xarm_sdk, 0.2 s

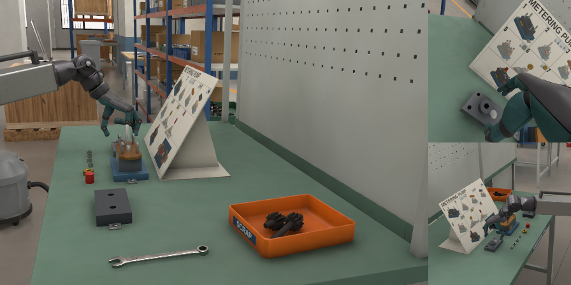R 596 538 64, 0 0 -100, 96 27 0, 72, tips 15 4 122, 24 91 123, 6 91 123, -8 31 78, -18 32 70. Base. Camera 848 -760 388, 3 96 -26, 100 -2 3
arm.set_servo_cartesian([595.6, 538.2, 64.4, 179.8, 0.0, 105.4])
arm.set_gripper_position(659)
arm.move_thumb(14.7, 3.8, 121.5)
arm.move_index(23.6, 90.7, 122.6)
arm.move_middle(6.4, 91.2, 123.3)
arm.move_ring(-8.5, 31.1, 78.5)
arm.move_little(-18.5, 32.1, 70.2)
base.move(0.0, 0.0, 0.0)

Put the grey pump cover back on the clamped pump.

arm.set_servo_cartesian([595.9, 537.1, 47.1, 179.8, 0.0, 105.4])
arm.set_gripper_position(662)
arm.move_thumb(14.6, 3.6, 121.5)
arm.move_index(23.5, 90.8, 122.9)
arm.move_middle(6.4, 91.0, 123.3)
arm.move_ring(-9.2, 31.5, 77.8)
arm.move_little(-18.3, 32.3, 70.5)
